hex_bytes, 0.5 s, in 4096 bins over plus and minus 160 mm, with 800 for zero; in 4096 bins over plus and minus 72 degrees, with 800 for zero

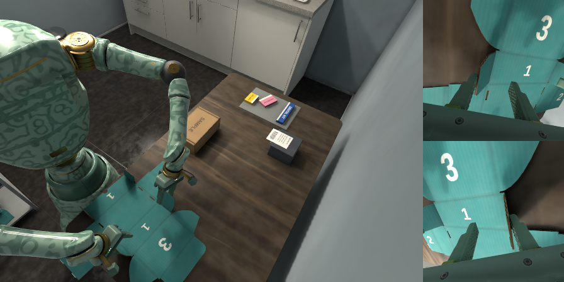R -265 895 247, 25 92 31, -55 40 -73, 53. L -141 888 416, -24 91 -34, -56 -41 -72, 52. Base. Camera 945, 3 79 61, 100 -4 0

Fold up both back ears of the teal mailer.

8097108137E8807801C897F995188F7FF7FF7FCC90800800800
